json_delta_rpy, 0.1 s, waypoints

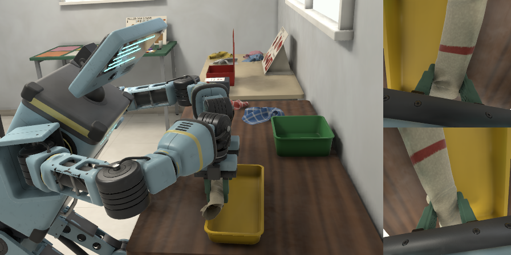R 534 -185 70, 2 0 -100, 100 -6 2, 34. L 540 -53 70, 2 0 -100, -100 7 -2, 42. Base. Camera 607 -1151 645, -13 93 -35, 99 11 -6

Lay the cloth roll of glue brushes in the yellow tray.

{"right": {"position": {"x": 8.6, "y": -0.3, "z": -0.2}, "rotation": {"roll": -0.2, "pitch": -0.7, "yaw": -0.5}, "grip": 0.25}, "left": {"position": {"x": 8.0, "y": 0.7, "z": -0.5}, "rotation": {"roll": 0.2, "pitch": -0.7, "yaw": -0.1}, "grip": 0.31}, "base": {"forward": 0.1, "left": 0.2, "turn_left": 0.0}}
